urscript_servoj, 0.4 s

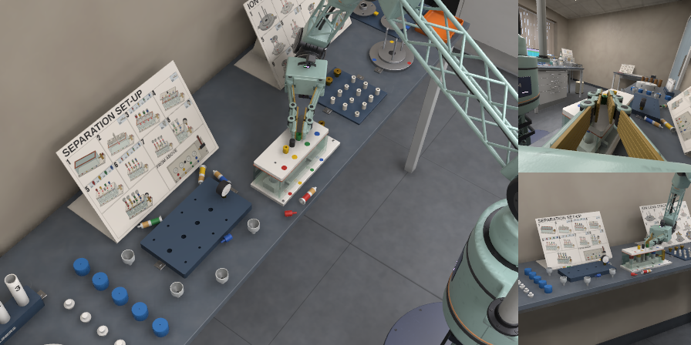R joints 20 69 86 42 106 17, 676 -3 128, -49 87 -6, 87 49 0, 14. Torso joints 161. Camera 30 1064 1492, 37 -50 -78, -80 -60 1
servoj([0.3489, 1.2009, 1.4933, 0.7372, 1.8495, 0.2951])
rq_move(235)
set_torso([0.161])

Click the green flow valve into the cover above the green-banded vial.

servoj([0.3476, 1.1882, 1.5046, 0.7286, 1.8198, 0.2974])
rq_move(255)
set_torso([0.160])
